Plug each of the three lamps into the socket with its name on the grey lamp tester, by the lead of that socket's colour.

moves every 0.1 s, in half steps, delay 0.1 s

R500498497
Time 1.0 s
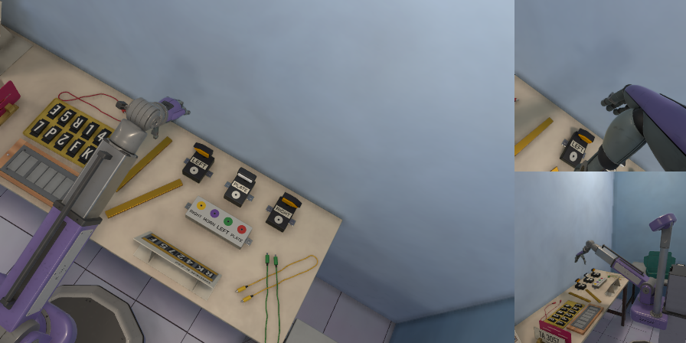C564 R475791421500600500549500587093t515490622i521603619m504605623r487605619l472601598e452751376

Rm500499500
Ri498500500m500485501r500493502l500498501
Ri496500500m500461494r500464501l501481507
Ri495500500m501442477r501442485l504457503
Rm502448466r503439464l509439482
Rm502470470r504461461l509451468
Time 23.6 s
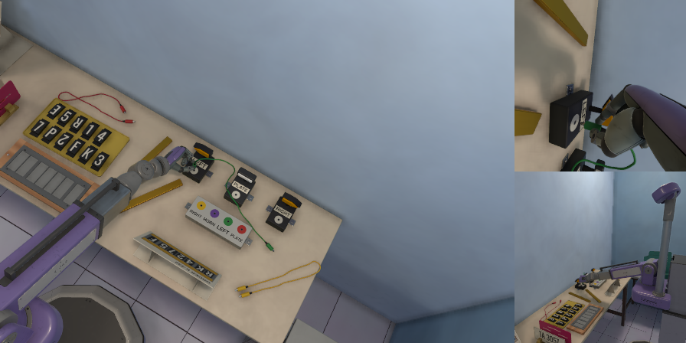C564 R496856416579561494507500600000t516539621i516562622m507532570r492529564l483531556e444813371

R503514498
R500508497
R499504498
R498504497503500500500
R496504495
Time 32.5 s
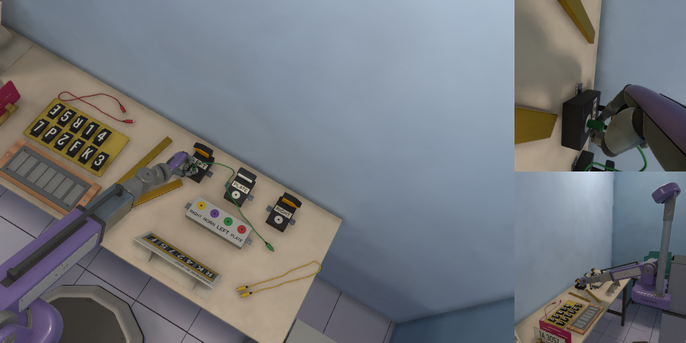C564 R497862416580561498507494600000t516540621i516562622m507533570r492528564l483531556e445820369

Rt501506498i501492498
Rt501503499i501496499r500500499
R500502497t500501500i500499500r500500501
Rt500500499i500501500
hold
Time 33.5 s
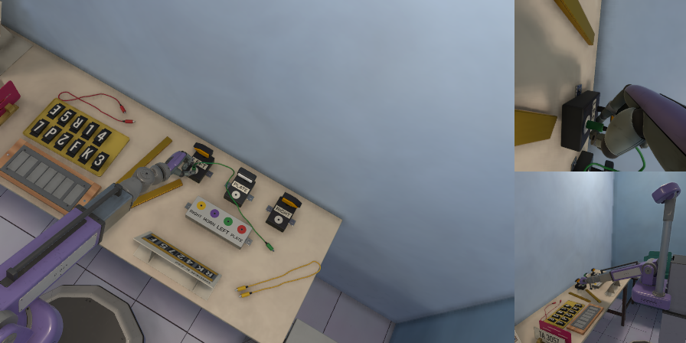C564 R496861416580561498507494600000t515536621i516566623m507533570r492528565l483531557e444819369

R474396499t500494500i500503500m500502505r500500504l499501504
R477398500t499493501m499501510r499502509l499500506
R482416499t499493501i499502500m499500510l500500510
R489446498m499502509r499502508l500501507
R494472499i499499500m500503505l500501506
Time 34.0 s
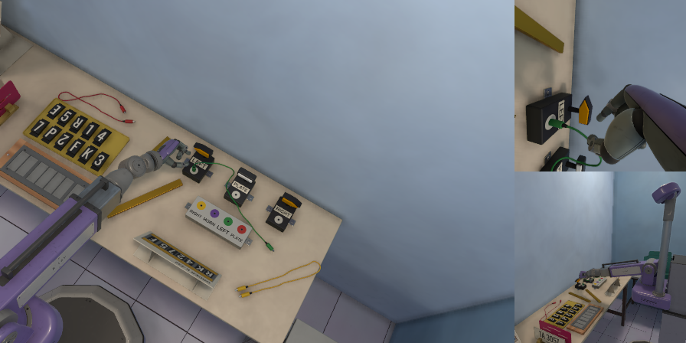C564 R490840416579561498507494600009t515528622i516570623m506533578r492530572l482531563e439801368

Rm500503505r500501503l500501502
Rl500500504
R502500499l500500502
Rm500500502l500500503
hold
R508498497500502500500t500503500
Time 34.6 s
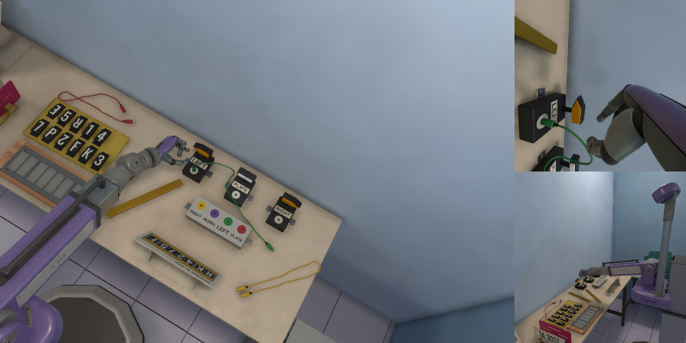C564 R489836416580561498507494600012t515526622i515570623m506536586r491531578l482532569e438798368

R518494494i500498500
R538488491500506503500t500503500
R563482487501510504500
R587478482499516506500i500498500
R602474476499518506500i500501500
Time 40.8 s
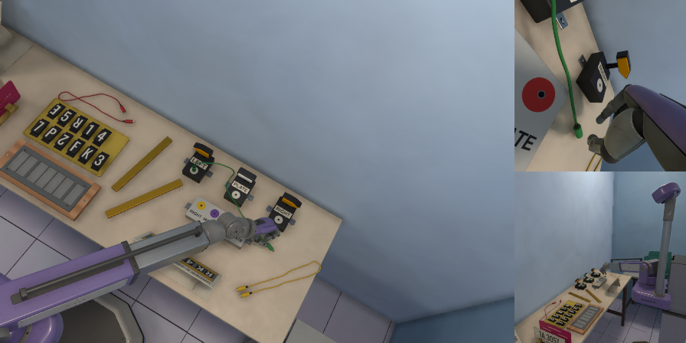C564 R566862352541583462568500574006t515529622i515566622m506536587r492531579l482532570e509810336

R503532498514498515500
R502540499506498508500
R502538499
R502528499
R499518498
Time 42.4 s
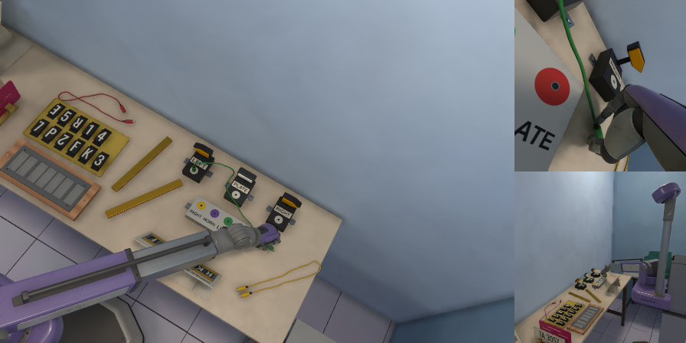C564 R567872351533589470567500575007t515529622i515567622m506536587r492531579l482532570e512817333

Rt500501501i500505501
Rt500504501i500502501
Ri500499500
Rt500506500i500495500
Rt500506499i500495499
Ri500498500
Rt500504500i500498500
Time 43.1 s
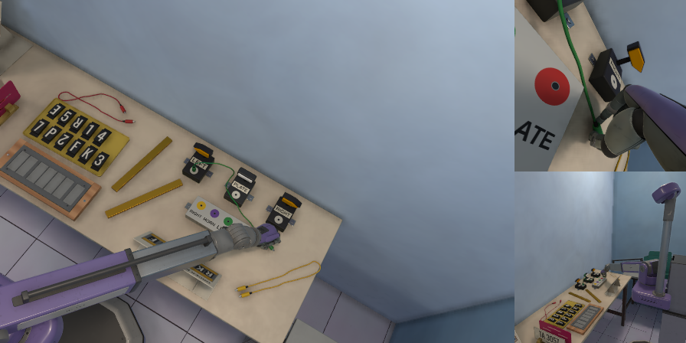C564 R567872351533589470567500575000t515536622i516564622m506536587r492531579l482532570e512817333

Rt500503500i500500501
Rt500503500i500497500
Rt500503498i500497499
Rt501510496i501489498m500499497r500499497l501500498
Rt502516493i503484496m500498496r500499496l502499496
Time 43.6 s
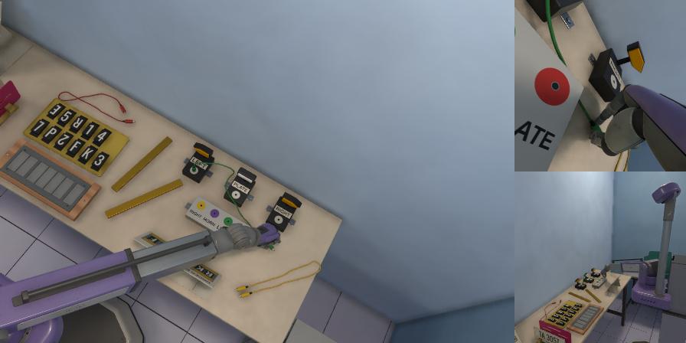C564 R567872351533589470567500575000t515538622i516562622m506536586r492531578l482532570e512817333

Rt502516493i503484496m500498496r500499496
Rt502518492i503483495m500498496r500499496l502499496
Rt502519492m500498496r500499496l501499496
Ri502483495m500498496r500499496l501499496
Rm500499496r500499496l501499496
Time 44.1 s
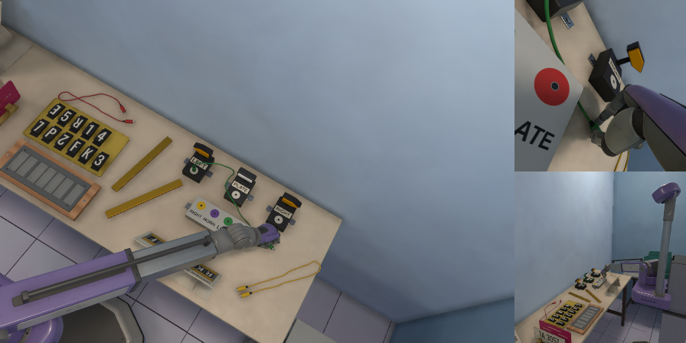C564 R567872351533589470567500575000t515539621i517561622m506534582r492530573l484530563e512817333

Ri503482494m500499496r500499496l501500497
R499496498t503520491m501499496r500499496l501500497
R499490498i502482494m501499496r500499496
R500472500503500500500m501499496r500499496l500501498
R500450500505500504500t503515494i501486496m500499496r500500496
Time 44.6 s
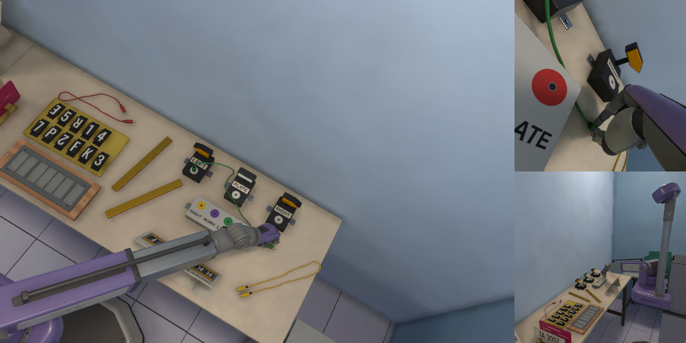C564 R567870351533589470567500575000t515544620i517555621m507534578r492528568l484530559e512816333

R502426499509502508500t502512495m500499496
R502406496514504515500t501515494i502487495m500499496
R502412496515504516500t499497502i500499500m500502511r499503512l499502513
R502440496511502514500t500497501i501498499
R502472499t501505498i502490497m500502508r499502507l499501509
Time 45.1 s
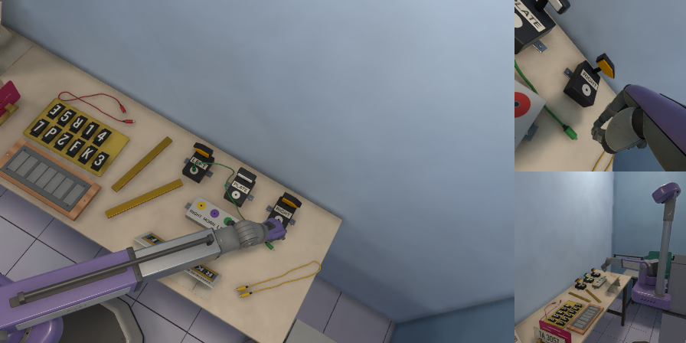C564 R567853351524594478568500573000t515543621i517555621m507534579r492529572l483531563e515801330

R500492500t501514493i503484493m500500499r500500497l500500499
Rt501517492i503483493m500498496r500499496l501499496
Rt501513494i502488495m500499497
R498502501498500497500t501504497i501498499m500500501r500500501l501500501
R497508502494500492500t500491500i499511502m500501504r500501503l500501502
R495516504486500485500t499484501i498518503m500501506l499500502
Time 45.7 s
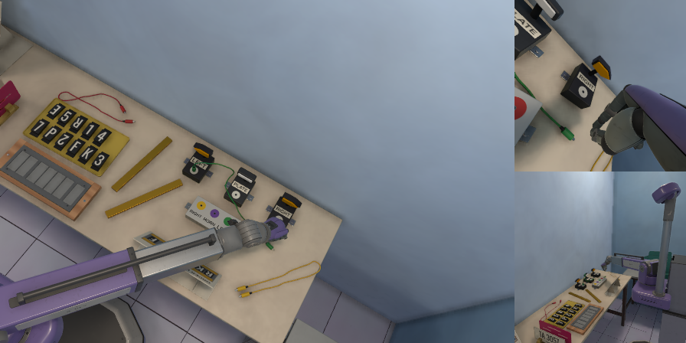C564 R567851351523595478568500573000t516541621i519552620m506535581r491530575l483531565e516798330

R494524505482500479500i498517503r500501503l499500502
R493532508476500475500i498510502m500501503l500501504
R493536510475500474500l500501504
R494534509475500474500t500499500i499500500
R493526508480500477500
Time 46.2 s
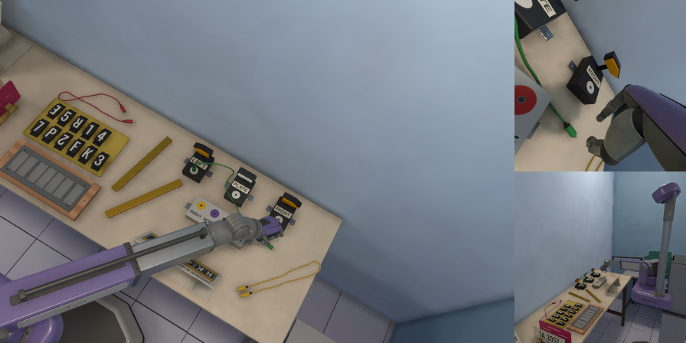C564 R566857352538586464568500573012t515526622i515570623m506536587r491531578l482532570e509806337

R495518504487500482500t500501500i500499500r500500499
R497510502492500489500i500499500
R498504501
hold
hold
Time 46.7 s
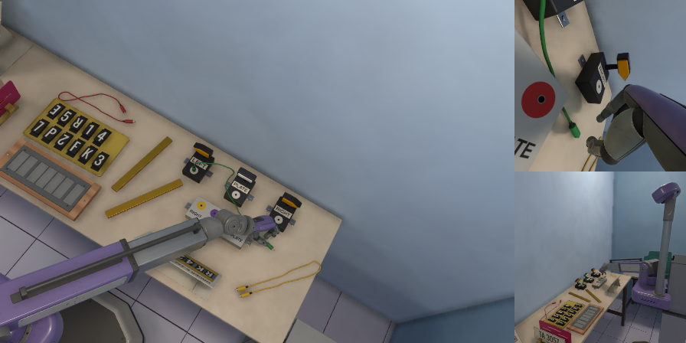C564 R566862353548576455568500573011t515526622i515569623m506536587r491531578l482532570e504814342

R500506497i500497500
R499518496i500498500
R499532496t501507498i501491499m500500499r500500498l500500499
R498542494t500501500i500499500m500501500r500500499l500500501
R499540496t500503500i500497500m500501500
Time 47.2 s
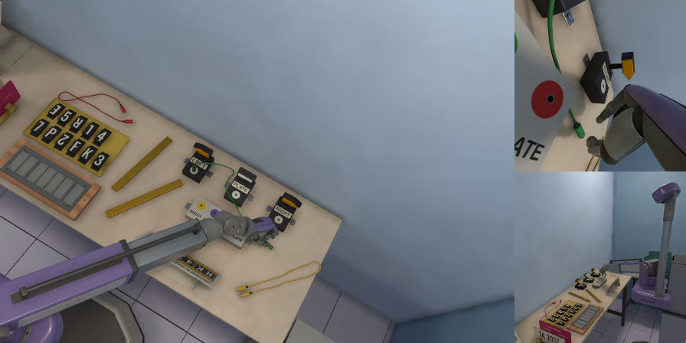C564 R566866353548576455568500573005t515529621i516563622m506536586r491532578l482532570e504819341

R501534494t499500501i499503500m500500501
R500522497
R500512497i500502500
hold
Rt501500500l501501500
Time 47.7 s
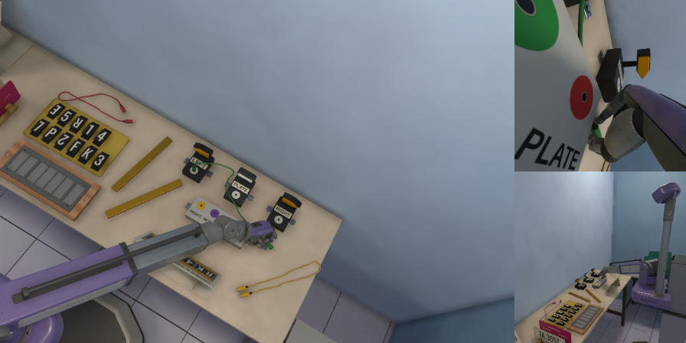C564 R566873352548576455568500573006t514530622i515565623m506536587r492532578l482532571e505823341

Rt501499500
hold
Rt502499500
Rt501503500i499501500
Rt501504500i499500500
hold
R500500500t501504500i500499500
Rt501504500
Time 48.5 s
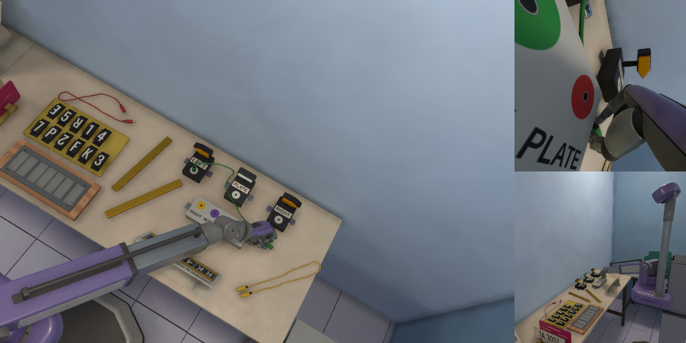C564 R566873352548576455568500573003t514533622i515566623m506536587r492532578l482532570e505823341

Rt501504500i500499500
Rt501504500i500499500
Rt501504500i500499500
Rt501504500i500498500
Rt502504500i501496499
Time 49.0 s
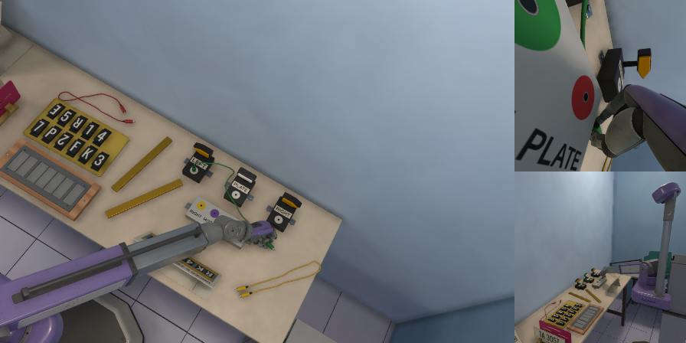C564 R566873352548576455568500573000t513537622i515565623m506536587r492532578l482532570e505823341

Rt502500500i501495499
Rt502505498m500500499
Rt503513495i501489498m500498496r500499496l501499497
Rt504520491i502483495l501499496
Rt503517493i502485496m500498496r500499496l502499496
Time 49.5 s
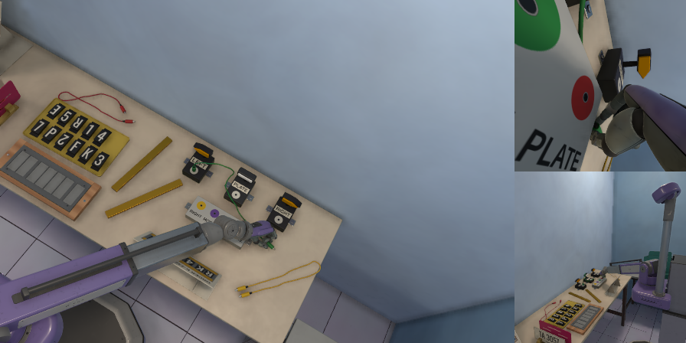C564 R566873352548576455568500573000t513538622i516562622m506536586r492532577l482532570e505823341

Rt503511496i501492498m500498496r500499496l502500496
Rt503508497i501494499m500498496r500499496l502500496
Rm500498496r500499496l501499496
Rm500498496r500499496l500499496
Rm500499496r500499496l500499496
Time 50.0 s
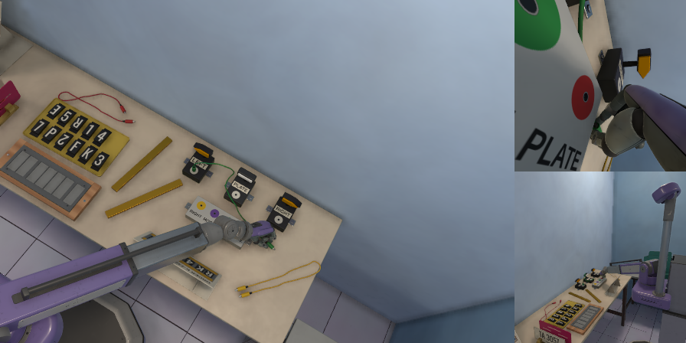C564 R566873352548576455568500573000t514538622i516562622m506534581r492530571l483530561e505823341

R499494498t502511496i501491498m500499496r500499496
R499484498t503513495i502489497m501499496r500499496l501500498
R499462498501500502500t502511496i501491498m501499496r500500496l501501498
R502438499504500505500t502509497i501493499m500499496r500500496
R500416497510502510500m500499496
R502404496515502516500t501508497m500499496
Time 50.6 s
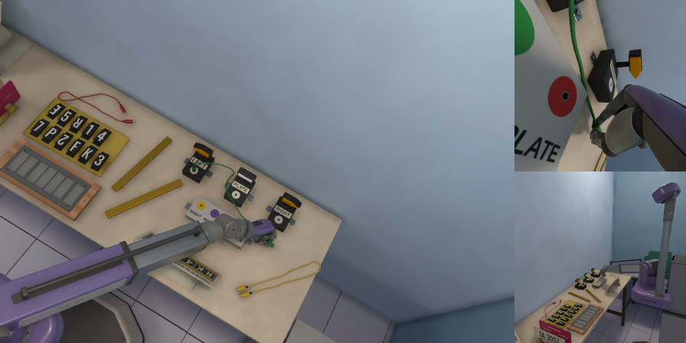C564 R566867352547577456568500573000t514538622i516563622m507533576r492529566l484531557e505817340

R502418496515502516500m500500496l500500501
R502440499512502513500
R502470499508502507500t501510496i501492498
Rt501509497i501493499
R499498498
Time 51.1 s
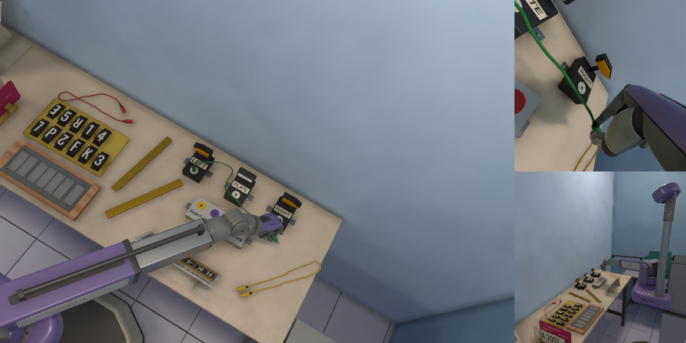C564 R566850352537585464570500572000t514538622i516562622m507532571r492529565l483531557e509800337

Rt501508497
hold
hold
R497492500502500503500
R494486499506502508500
R492474499512502513500
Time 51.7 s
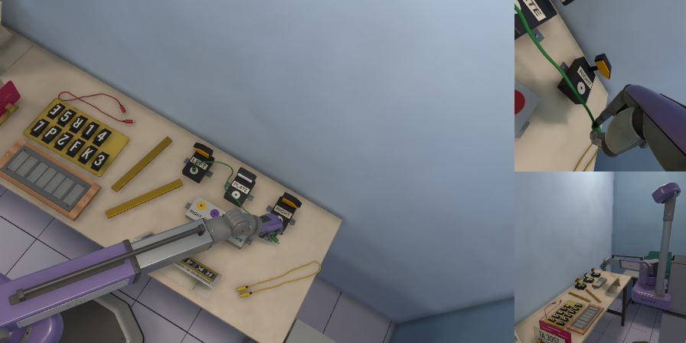C564 R566850352537586464570500572000t514538622i516562622m507532571r492529565l483531557e509800337

R490466500518504517500
R486456501524504522500
R483450500528504527500
R480446500530504530500t501510496i501492498
R478450501530504530500t501512496i501490498
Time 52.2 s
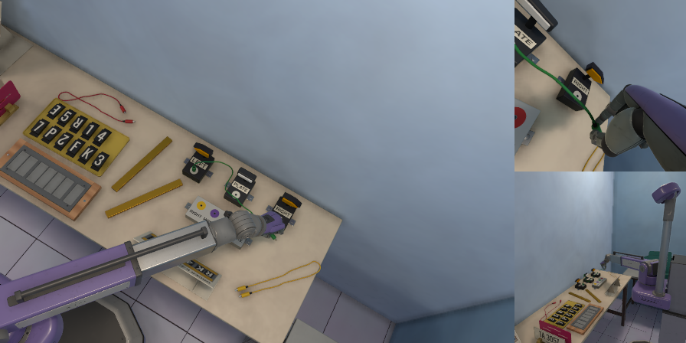C564 R562841353519596480572500569000t514538622i516562622m507532571r492529565l483531557e513787330

R473460500532506529500t502513495i502488497m500500499
R467470502532506529500t502515494i502485496
R461482505532504529500t503516493i503483495
R455490507532504529500t503518492i503482495
R453500508533504528500r500500498
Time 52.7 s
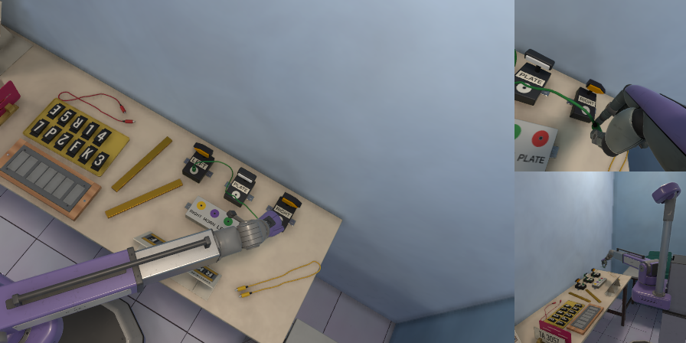C564 R555834355498600503575500566000t514539622i516562622m507532570r492529565l483531557e515782323

R455508507533506528500
R462520503534506529500
R467530502534504529500t504516493i500486496l501500500
R474542499533504528500t504518492i500485495
R477550500532504526500t504516493i500487496
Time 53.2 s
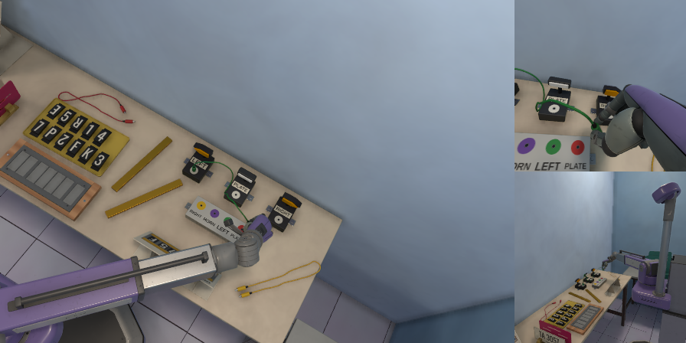C564 R544837357476592531578499563000t513538622i518561622m507532570r492528564l483531557e513789314

R482554499532506526500t503511496i500493498
R484554499532506526500t503508497i501494499
R484550499530504523500l500500501
R487542500526504518500i501492498
R490528500518502514500
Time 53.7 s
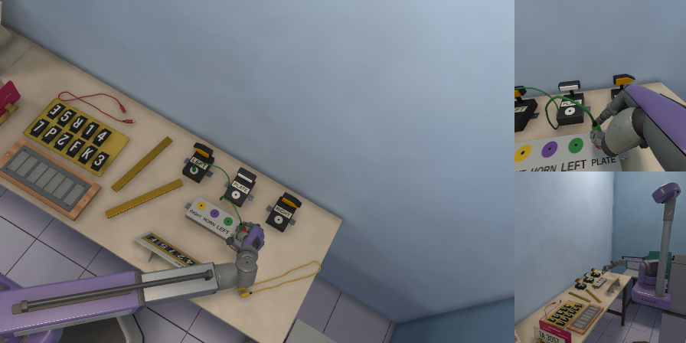C564 R539849358460573555580499559000t515539622i516563622m507532570r493528564l483531556e515808306

R492518499512502509500
R494508499
R497502500501500502500
Rt500507497
R500498500
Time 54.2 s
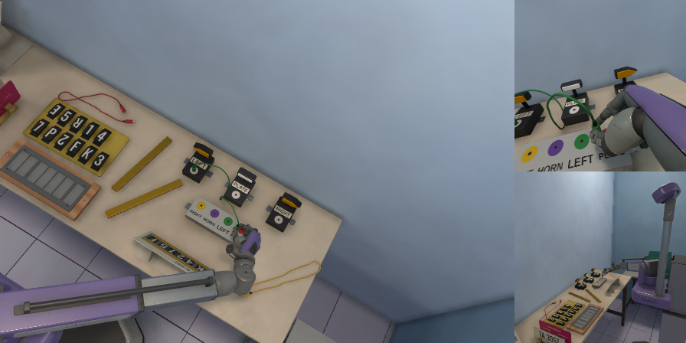C564 R538853359456564562581499558000t515539622i516563622m507532570r493528564l483531557e515816304

hold
hold
R490502510
R480506523
R468510537
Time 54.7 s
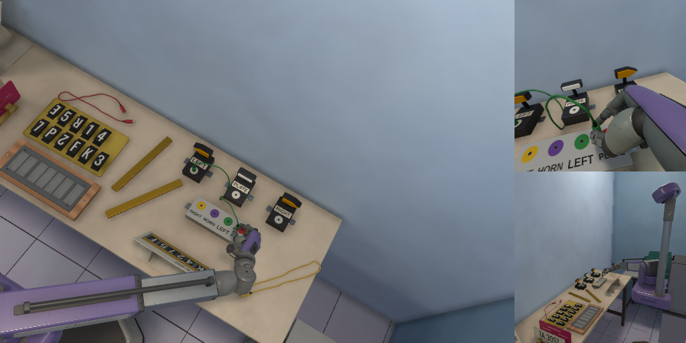C564 R537853359456564562581499558000t514538621i516562622m507532570r493528564l483531557e515816304

R464514542
R471516534
R481516522
R492514509
R497512502
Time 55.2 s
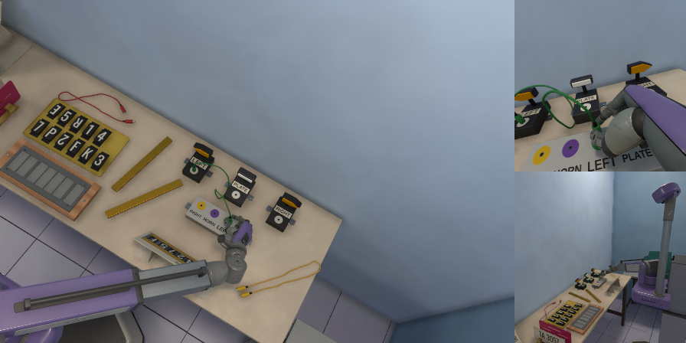C564 R531857368456564562581499558000t514538621i516562622m507532570r493528564l483531557e509819311

R499508498
R499506498
R499506498t500509497i501491498
Rt501511497i502489498
R499504498t501512496i502487497
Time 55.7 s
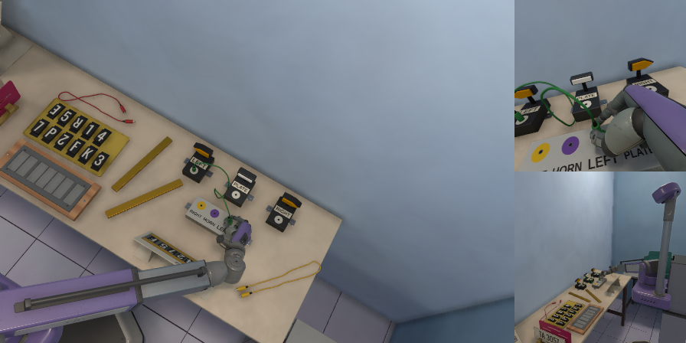C564 R530859368456564562581499558000t515538621i516562622m507532570r493528564l483531557e509821312

Rt501514494i503485496
Rt500516493i502483495
R500502500t501518492i503481494
hold
R500504500
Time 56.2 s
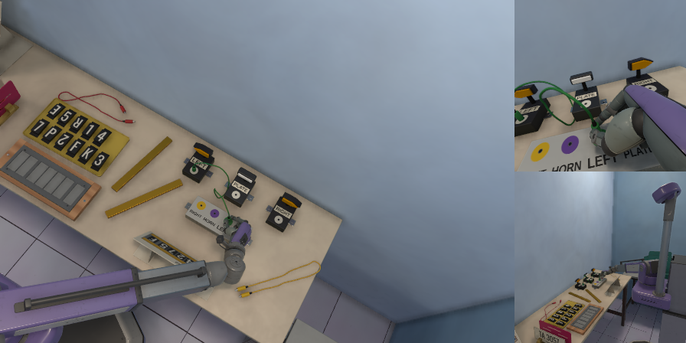C564 R530859368456564562581499558000t515539622i516561622m507532570r493528564l483531557e509821311

R500506500
R500508500
R498512501
R498514501
R498516501
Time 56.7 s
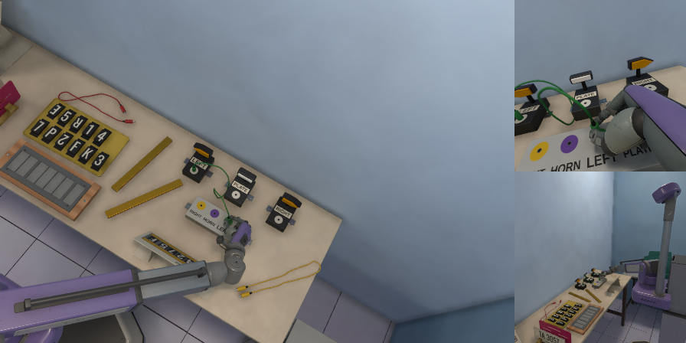C564 R530860367456564562581499558000t516539622i518561622m507532570r493528564l483531557e509822311

R500516500
R498518501500500500500
R500520503
Rt498517492
R498514504
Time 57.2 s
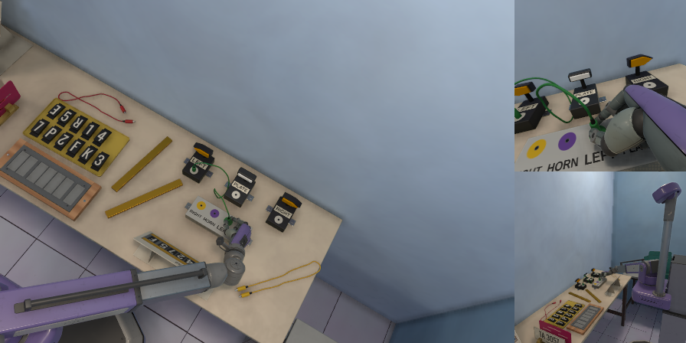C564 R531862367456564563581499558000t517539621i518561622m507532570r493528564l483531557e509824311

hold
hold
hold
R498504501
R499500498
R499496498
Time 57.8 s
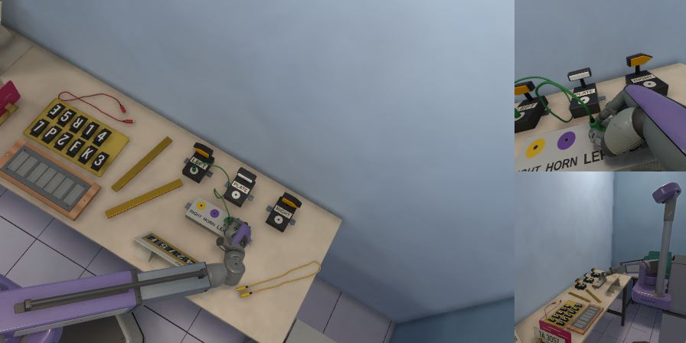C564 R531863367456564563581499558000t517539621i518561622m507532570r493528564l483531557e510824311

R499494498
R500494500
Rt500515494i501484495
Rt501517493i501482494
hold
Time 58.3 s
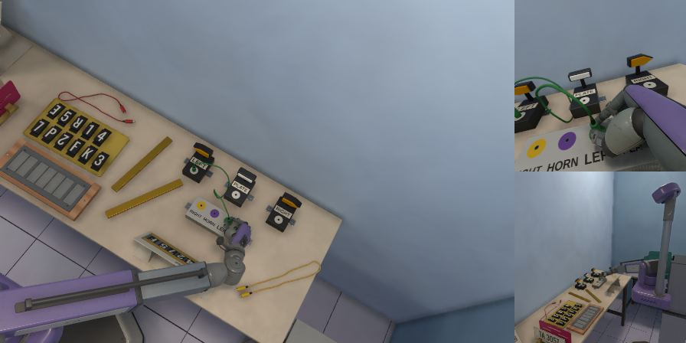C564 R531862367456564562581499558000t514539621i517561622m507532570r493528564l483531557e509823311

hold
R500500497t501509497i501491498r500500499
R499502498t501500500i501500500r500501500
R499502498i501501500r499500500
Rt500499500r500500499
R500498497i500501500r500500499
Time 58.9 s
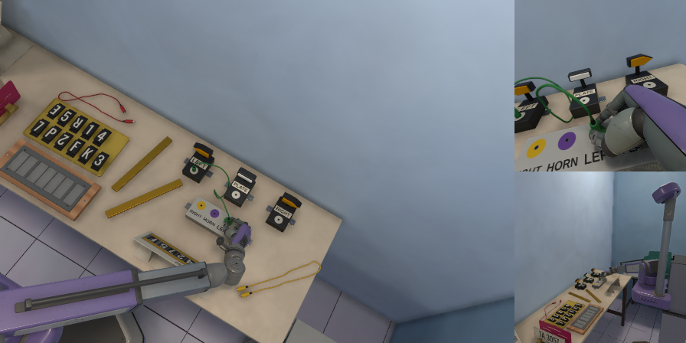C564 R531862367456564563581499558000t515537622i517563622m507532570r492529564l483531557e509823311

R504492495t499499500i500501500
R509476486t499495500i500505500m500500501r500500501
R516458475t500490500i499508500m500501508r500499505l500500502
R524434465t501490500m500502510r499501509l500500509
R528416461i499504500m500501506l500500506
